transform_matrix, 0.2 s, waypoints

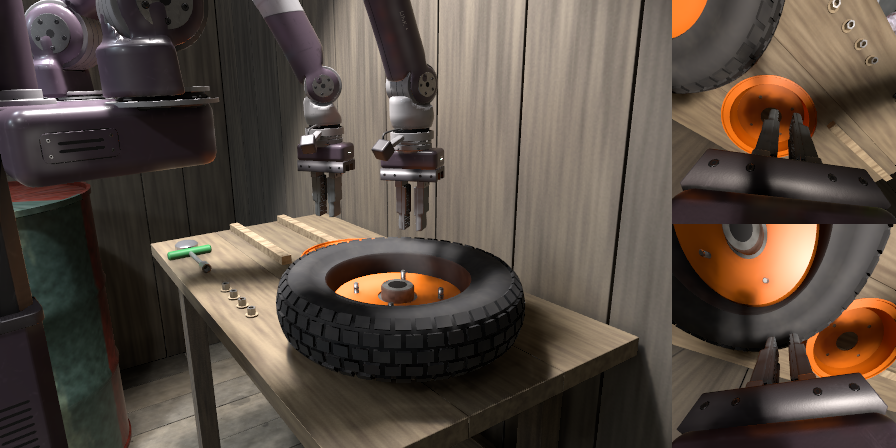R 446 -243 148, -1 -1 -100, -38 92 -1, 18. L 400 -74 152, 0 0 -100, -37 93 0, 18. Base. Camera -190 -807 380, 62 74 -27, 76 -65 -4
right matrix: -0.925 -0.380 -0.006 0.446 -0.380 0.925 -0.014 -0.243 0.011 -0.011 -1.000 0.148; gripper: 0.018
left matrix: -0.927 -0.375 -0.003 0.400 -0.375 0.927 0.003 -0.074 0.001 0.004 -1.000 0.152; gripper: 0.018
base: 0.000 0.000 0.000

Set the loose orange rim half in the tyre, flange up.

right matrix: -0.867 -0.498 0.002 0.482 -0.498 0.867 -0.004 -0.191 0.000 -0.004 -1.000 0.147; gripper: 0.000
left matrix: -0.870 -0.493 0.004 0.413 -0.493 0.870 0.005 -0.047 -0.006 0.002 -1.000 0.152; gripper: 0.000
